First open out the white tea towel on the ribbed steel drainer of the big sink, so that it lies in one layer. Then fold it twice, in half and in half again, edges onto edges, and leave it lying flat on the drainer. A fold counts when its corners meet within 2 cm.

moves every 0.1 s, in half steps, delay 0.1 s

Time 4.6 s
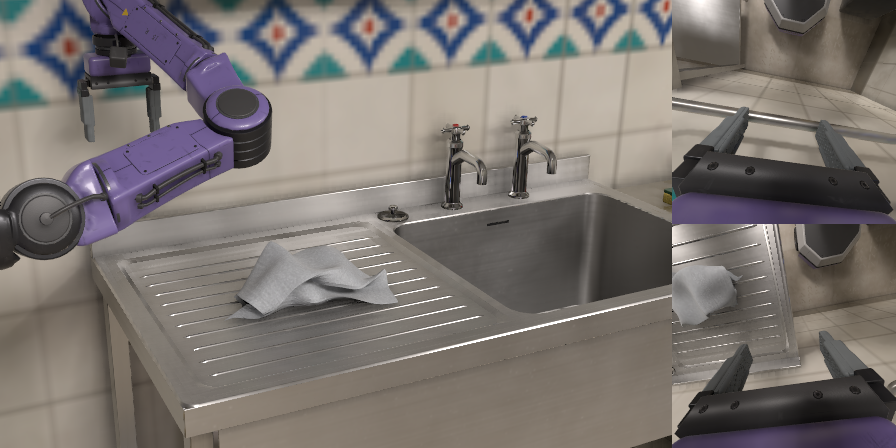C520 R414600615500600500410500457094e467583561 L303607604500600500410500457094e288553521

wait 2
R504506505500498496500
R513518513500494488500
R523532524501490479500 L500500500
R535546531501484472500
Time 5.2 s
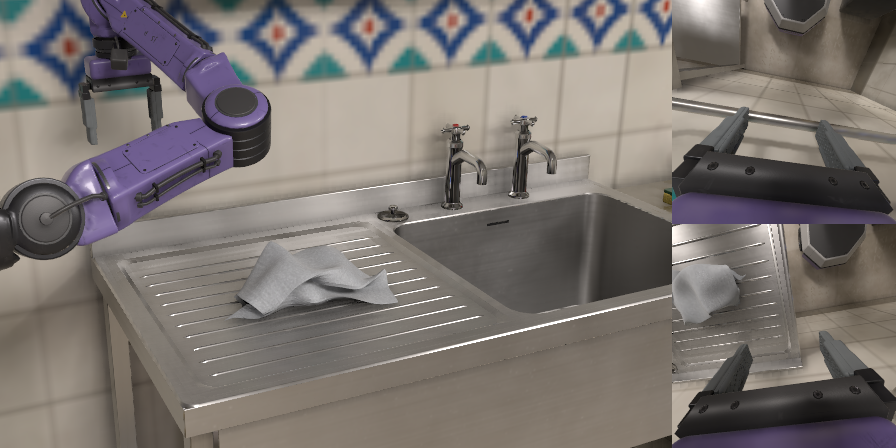C520 R416603617506600500411505454094e466582562 L303607604500600500410500457094e288553521

R549556539500480462500
R564564544497472451500
R584568547493468442500
R602570549488460432500
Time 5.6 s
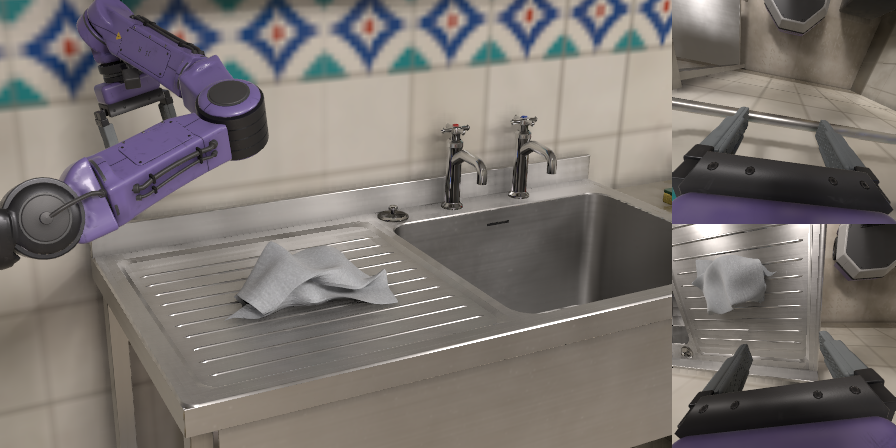C520 R424612624527596501421523444094e465580563 L303607604500600500410500457094e288553521

R622564547480456422500
R638552543471450414500
R653534538459448407500e478472510
R662512534447448399500e478474510
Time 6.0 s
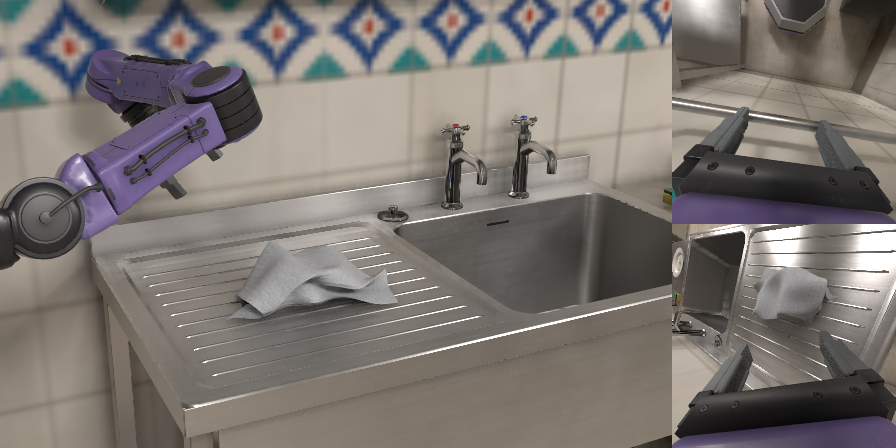C520 R446623632567574503455543422094e462576565 L303607604500600500410500457094e288553521

R665486529435448392500e475472510
R663460525424452387500e474468508
R653436519413458383500e474466505
R638418517403468379500e472466504
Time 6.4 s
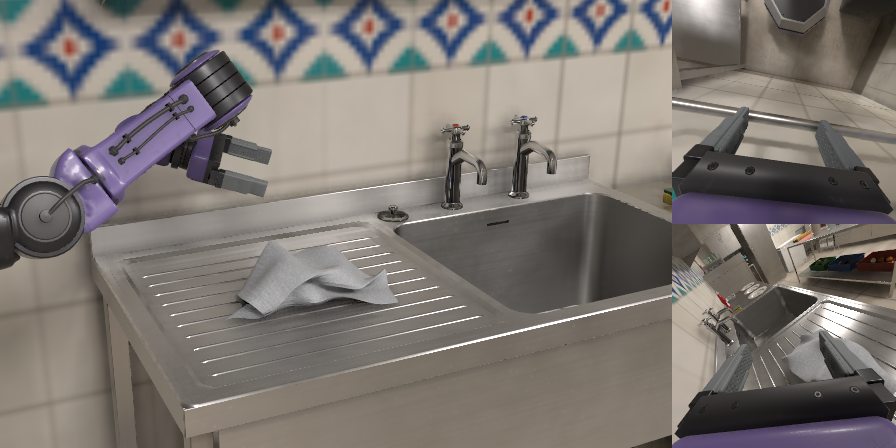C520 R478619637598514511509512401094e457570566 L303607604500600500410500457094e288553521

R618402514395478377500e470464503
R598394513390488373500e468464502
R576392509388500372500e469464500
R558404505389508371500e471466498
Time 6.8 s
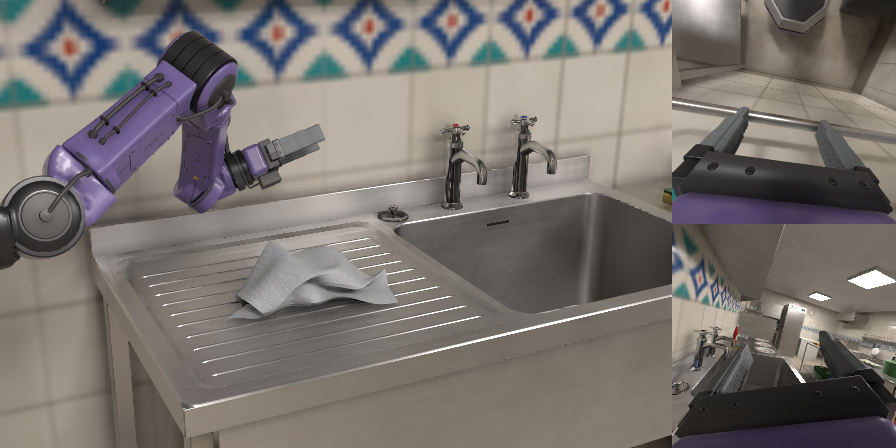C520 R495604639588461528506451413094e453565566 L303607604500600500410500457094e288553521

R541428502390512373500e476472497
R530466497391514379500e483476494
R522506490393514387500e488482493
R520538479396514394500e494486491
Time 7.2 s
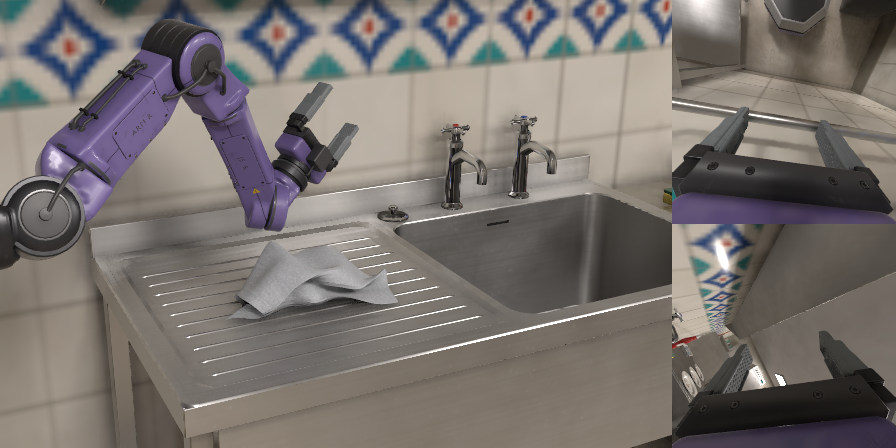C520 R502593640549437560450423461094e448560566 L303607604500600500410500457094e288553521

R519560465401512401500e496488491
R522568453410510409500e498490492
R523570444420506420500e498490492
R523564439431504429500e498492492
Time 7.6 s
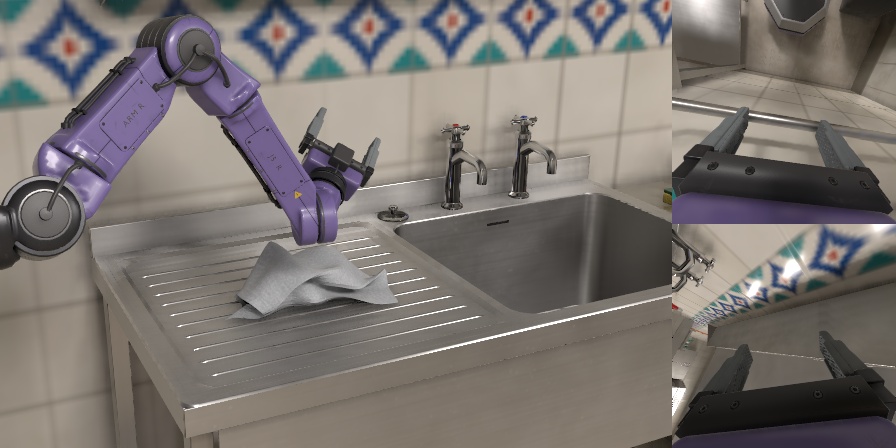C520 R506605632521465591408462507094e447557564 L303607604500600500410500457094e288553521

R522556441442502441500e497492493
R520544444452500452500e499492494
R516534456463500465500e498494496
R511522467474500477500e498494496
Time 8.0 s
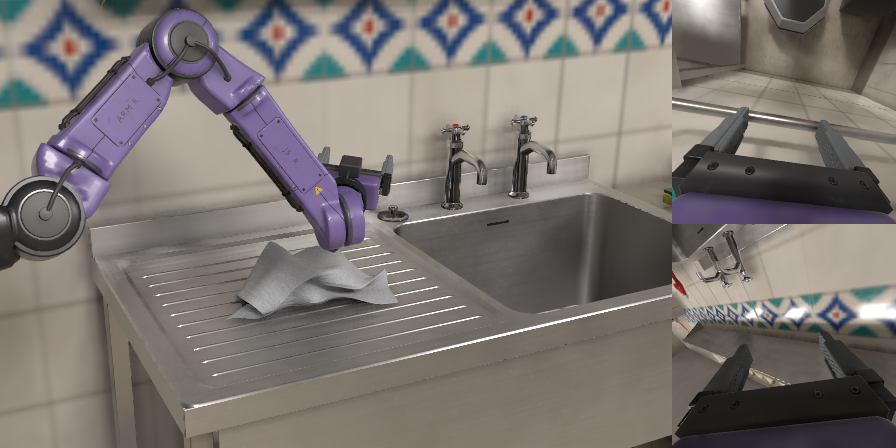C520 R510613623514490598401497514094e447556563 L303607604500600500410500457094e288553521

R504514482487500487500
R502504492494500494500
hold
hold
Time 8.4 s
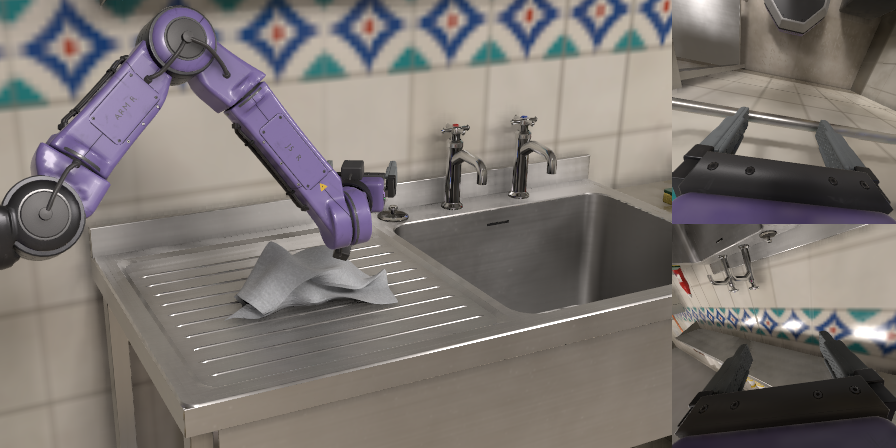C520 R511615620514495599401503514094e447555563 L303607604500600500410500457094e288553521

hold
hold
R498500499498500499500
R498502499495496490500
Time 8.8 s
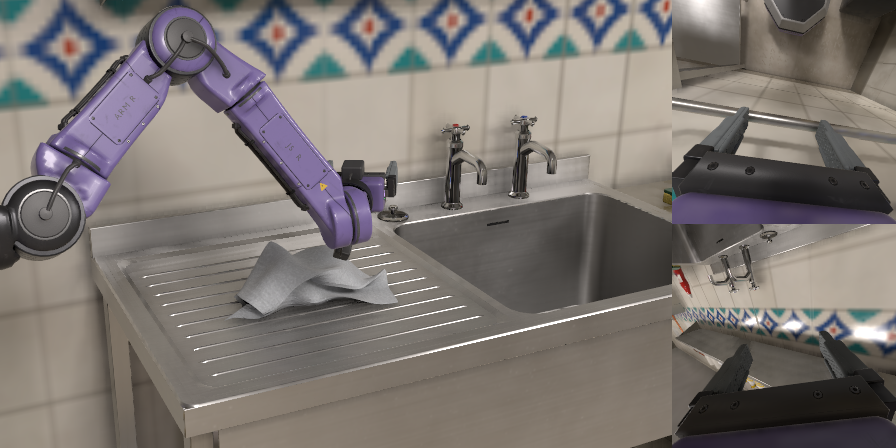C520 R511615620514495599401503514094e447555563 L303607604500600500410500457094e288553521

R496508500485490472500e492510516
R494518499471480447500e486518531
R491530495457468422500e477528545
R491540488446454401500e474538554
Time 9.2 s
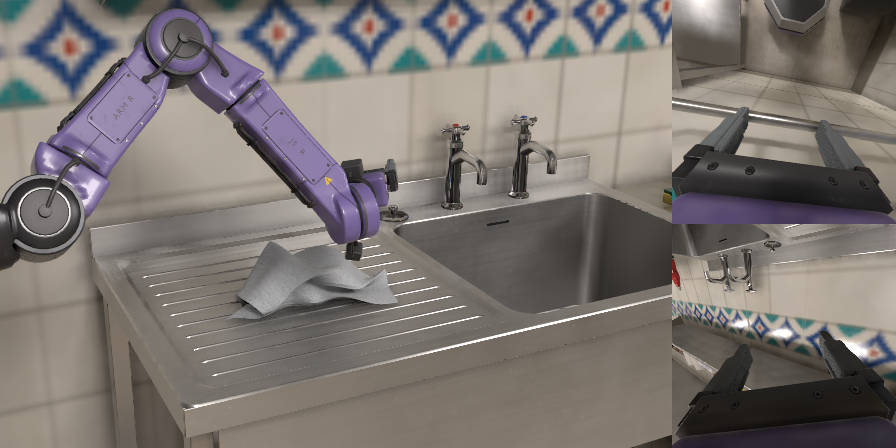C520 R510617620506504600403524505094e446557565 L303607604500600500410500457094e288553521

R490550478437442388500e469550561
R492558467432428385500e468560563
R495560455428418388500e469568561
R500558443427410397500e473574556
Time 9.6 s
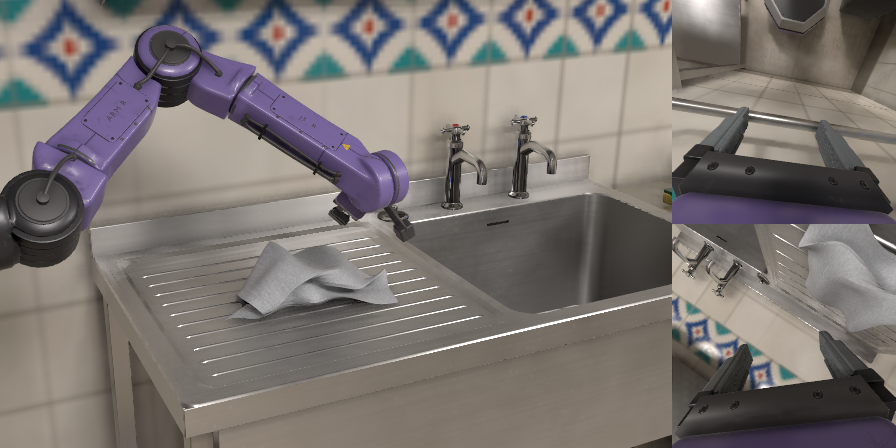C520 R509626616487544589444571457094e441564575 L303607604500600500410500457094e288553521

R504550437428408411500e475572548
R507538436432414428500e480570540
R510526442441426447500e484562530
R509516451452442463500e489550521
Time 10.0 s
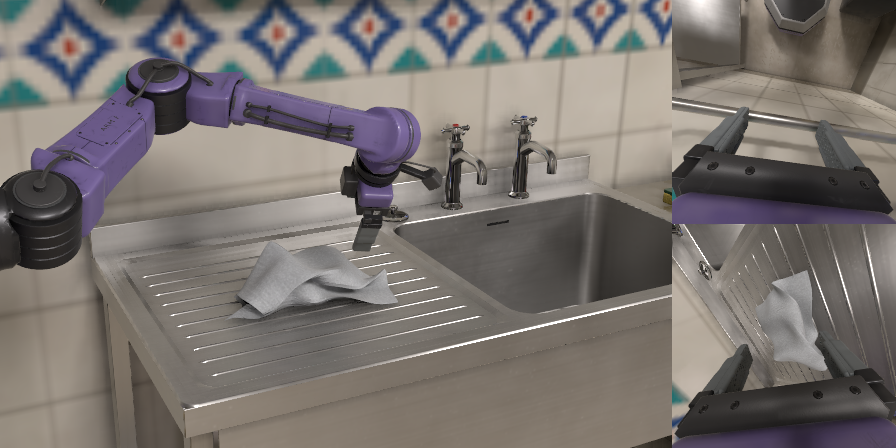C520 R509634605483584551516554417094e436577584 L303607604500600500410500457094e288553521

R507508466469462478500e497532512
R504504482483480490500e499518506
hold
hold
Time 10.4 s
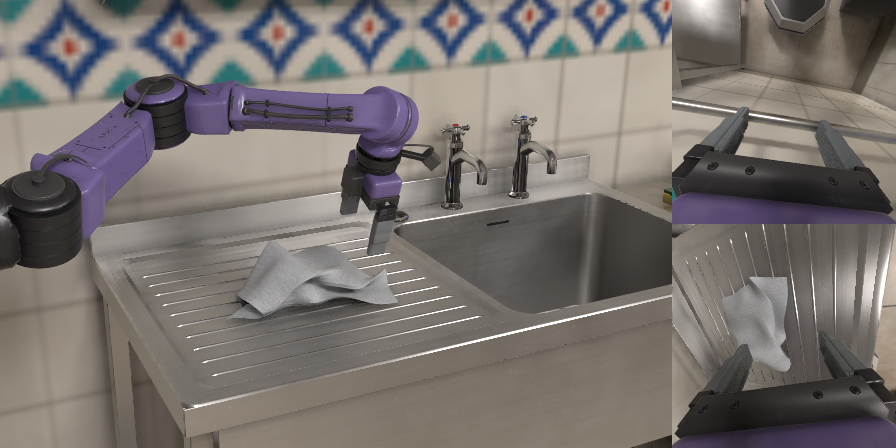C520 R511636600485594531541534415094e435584587 L303607604500600500410500457094e288553521

hold
R504520500511504505487
R511542502523508509470
R518566502532512513500
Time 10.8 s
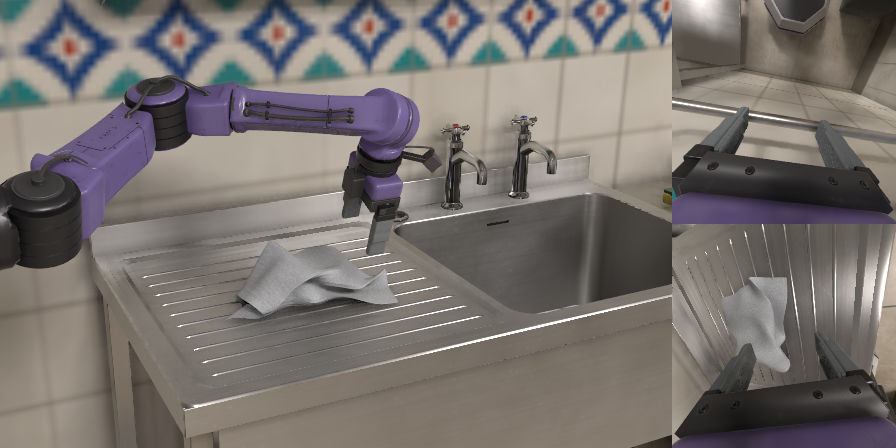C520 R511637600485593533539537416069e435584587 L303607604500600500410500457094e288553521

R522574502538516514483
R521578504540516515500
R518576504542516516494
R512574512540512515500
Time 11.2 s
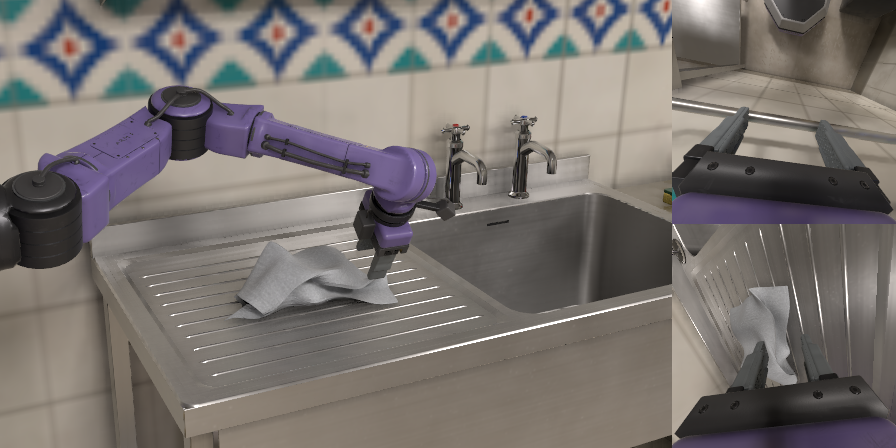C520 R515650601480581555528558424041e443587584 L303607604500600500410500457094e288554521

R507572516537508513497
R501564522531504510500
R496554521528502508500
R496534514
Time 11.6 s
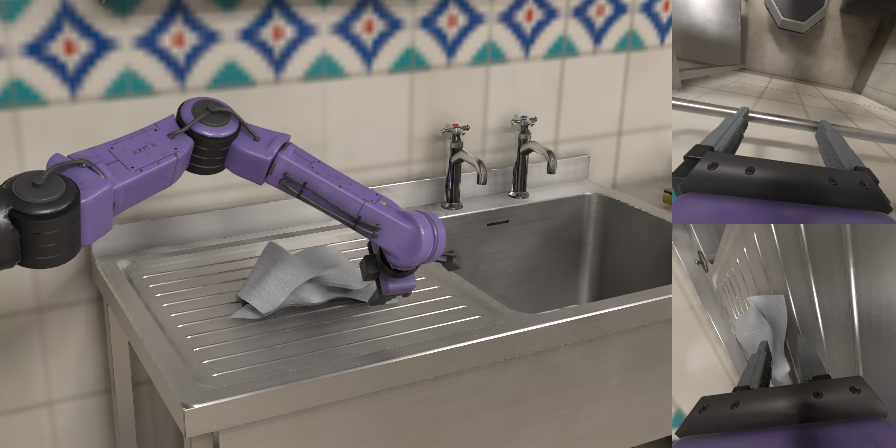C520 R516664604477564573519577439038e454591577 L303607604500600500410500457094e288553521

hold
hold
R498498499500500500500
hold
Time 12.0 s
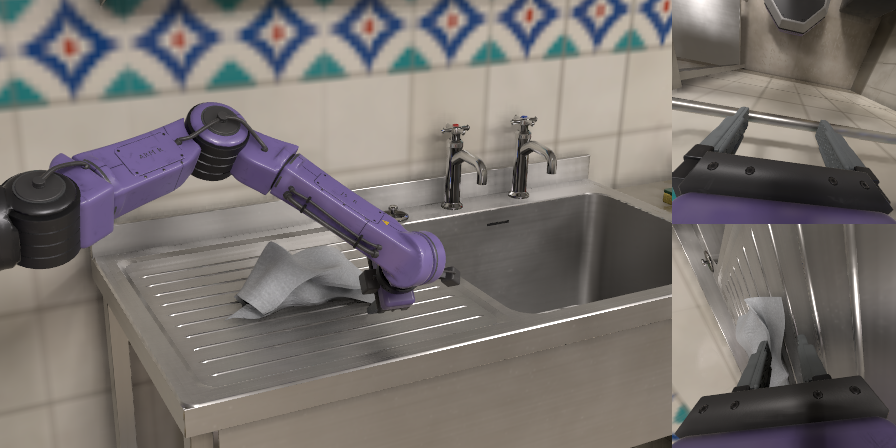C520 R515666605476561575518579441038e456592576 L303607604500600500410500457094e288553521

R499502502500500500491
R491514511494500499500
R481524523489500495485
R476526532489500495500
